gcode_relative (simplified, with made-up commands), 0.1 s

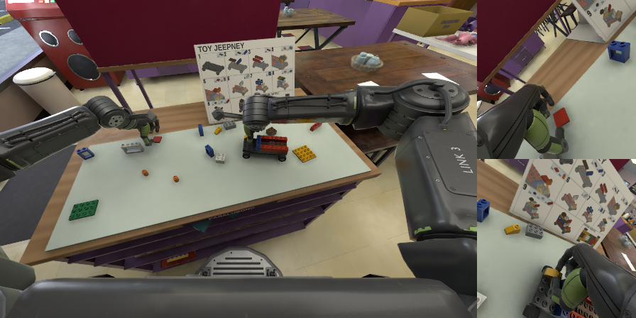R 531 -42 52, 3 -2 -100, 99 -11 3, 4, tips 18 33 106, 18 60 108, 6 45 63, -10 43 56, -22 42 51. L 557 334 24, 0 0 -100, -100 1 0, 29, tips 16 -17 107, 16 -77 108, 6 -44 74, -10 -40 66, -22 -39 60. Base. Head 0 52. Camera 97 2 476, 61 0 -79, 0 -100 0

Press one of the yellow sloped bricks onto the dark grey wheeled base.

T1 G91 G1 X-0.1 Y-0.1 Z-2.9 A-0.5 B0.0 C0.0 S0.0
T2 G91 G1 X0.0 Y0.0 Z0.0 A0.0 B0.0 C0.0 S29.2
